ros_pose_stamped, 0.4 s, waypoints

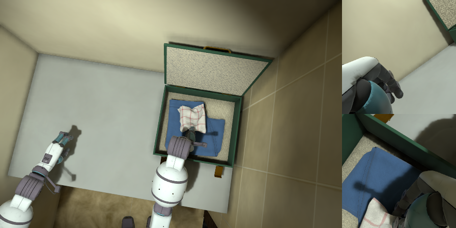R 734 -368 113, 75 -24 -61, -63 2 -78, 0, tips 24 55 151, 31 72 155, 6 63 152. L 676 238 143, 40 -14 -91, -86 29 -42, 46, tips 21 -25 153, 30 -90 154, 6 -91 155. Base. Camera 629 -265 1330, 15 0 -99, -2 -100 0
right_pose: {position: {x: 0.7340, y: -0.3680, z: 0.1130}, orientation: {x: -0.592, y: 0.676, z: -0.375, w: 0.228}}
right_gripper: {position: 0.0000}
right_thumb: {thumb_x: 0.0236, thumb_y: 0.0549, thumb_z: 0.1508}
right_index: {index_x: 0.0306, index_y: 0.0717, index_z: 0.1552}
right_middle: {middle_x: 0.0056, middle_y: 0.0630, middle_z: 0.1516}
left_pose: {position: {x: 0.6763, y: 0.2383, z: 0.1427}, orientation: {x: -0.570, y: 0.792, z: -0.177, w: 0.127}}
left_gripper: {position: 0.0457}
left_thumb: {thumb_x: 0.0213, thumb_y: -0.0246, thumb_z: 0.1533}
left_index: {index_x: 0.0300, index_y: -0.0904, index_z: 0.1544}
left_middle: {middle_x: 0.0060, middle_y: -0.0909, middle_z: 0.1546}
base: {forward: 0.0000, left: 0.0000, turn_left: 0.000}

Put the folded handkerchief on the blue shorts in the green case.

right_pose: {position: {x: 0.7329, y: -0.3680, z: 0.1104}, orientation: {x: -0.592, y: 0.676, z: -0.374, w: 0.228}}
right_thumb: {thumb_x: 0.0248, thumb_y: 0.0782, thumb_z: 0.1400}
right_index: {index_x: 0.0290, index_y: 0.0486, index_z: 0.1452}
right_middle: {middle_x: 0.0066, middle_y: 0.0598, middle_z: 0.1497}
left_pose: {position: {x: 0.6762, y: 0.2382, z: 0.1422}, orientation: {x: -0.570, y: 0.792, z: -0.177, w: 0.127}}
left_gripper: {position: 0.0454}
left_thumb: {thumb_x: 0.0219, thumb_y: -0.0240, thumb_z: 0.1528}
left_index: {index_x: 0.0292, index_y: -0.0908, index_z: 0.1546}
left_middle: {middle_x: 0.0061, middle_y: -0.0904, middle_z: 0.1545}
base: {forward: 0.0000, left: -0.0001, turn_left: 0.000}
